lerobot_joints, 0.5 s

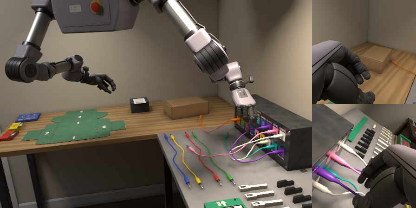R joints -27 40 101 19 -105 160, 170 -564 165, 4 -8 -100, -87 -50 0, 23, tips 15 28 124, 22 66 125, 5 66 125, -11 40 66, -27 37 59. L joints -43 5 135 52 -46 -11, 258 131 253, 11 -66 -75, -97 8 -21, 22, tips 15 -28 124, 22 -65 125, 5 -66 125, -11 -40 66, -27 -38 59. Torso joints 685. Base. Camera -987 -615 596, 89 36 -29, 36 -93 -6
{"right_j1.pos": -27.4, "right_j2.pos": 40.2, "right_j3.pos": 101.4, "right_j4.pos": 19.5, "right_j5.pos": -104.6, "right_j6.pos": 160.3, "right_grip.pos": 24, "right_thumb_x.pos": 15.3, "right_thumb_y.pos": 28.1, "right_thumb_z.pos": 124.4, "right_index_x.pos": 22.1, "right_index_y.pos": 65.6, "right_index_z.pos": 125.0, "right_middle_x.pos": 5.0, "right_middle_y.pos": 65.7, "right_middle_z.pos": 125.0, "right_ring_x.pos": -11.3, "right_ring_y.pos": 40.2, "right_ring_z.pos": 66.3, "right_little_x.pos": -27.0, "right_little_y.pos": 37.3, "right_little_z.pos": 59.4, "left_j1.pos": -43.4, "left_j2.pos": 5.3, "left_j3.pos": 134.5, "left_j4.pos": 51.6, "left_j5.pos": -45.8, "left_j6.pos": -11.3, "left_grip.pos": 23, "left_thumb_x.pos": 14.6, "left_thumb_y.pos": -28.4, "left_thumb_z.pos": 124.0, "left_index_x.pos": 22.1, "left_index_y.pos": -65.3, "left_index_z.pos": 125.1, "left_middle_x.pos": 5.0, "left_middle_y.pos": -65.8, "left_middle_z.pos": 125.4, "left_ring_x.pos": -11.3, "left_ring_y.pos": -40.0, "left_ring_z.pos": 66.0, "left_little_x.pos": -27.1, "left_little_y.pos": -37.8, "left_little_z.pos": 59.1, "t1.pos": 685.3, "forward.pos": 0.0, "left.pos": 0.0, "turn_left.pos": 0.0}

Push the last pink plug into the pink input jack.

{"right_j1.pos": -40.0, "right_j2.pos": 18.1, "right_j3.pos": 114.0, "right_j4.pos": -20.7, "right_j5.pos": -87.9, "right_j6.pos": 124.1, "right_grip.pos": 23, "right_thumb_x.pos": 15.2, "right_thumb_y.pos": 27.8, "right_thumb_z.pos": 124.3, "right_index_x.pos": 22.2, "right_index_y.pos": 66.4, "right_index_z.pos": 124.8, "right_middle_x.pos": 5.0, "right_middle_y.pos": 65.6, "right_middle_z.pos": 125.0, "right_ring_x.pos": -11.3, "right_ring_y.pos": 40.2, "right_ring_z.pos": 66.4, "right_little_x.pos": -27.5, "right_little_y.pos": 37.2, "right_little_z.pos": 59.5, "left_j1.pos": -43.4, "left_j2.pos": 5.4, "left_j3.pos": 134.6, "left_j4.pos": 51.6, "left_j5.pos": -45.7, "left_j6.pos": -11.3, "left_grip.pos": 23, "left_thumb_x.pos": 14.4, "left_thumb_y.pos": -28.5, "left_thumb_z.pos": 124.7, "left_index_x.pos": 22.0, "left_index_y.pos": -65.3, "left_index_z.pos": 125.1, "left_middle_x.pos": 5.0, "left_middle_y.pos": -66.5, "left_middle_z.pos": 124.5, "left_ring_x.pos": -11.3, "left_ring_y.pos": -40.0, "left_ring_z.pos": 66.1, "left_little_x.pos": -27.2, "left_little_y.pos": -38.1, "left_little_z.pos": 58.6, "t1.pos": 685.3, "forward.pos": 0.0, "left.pos": 0.0, "turn_left.pos": 0.0}
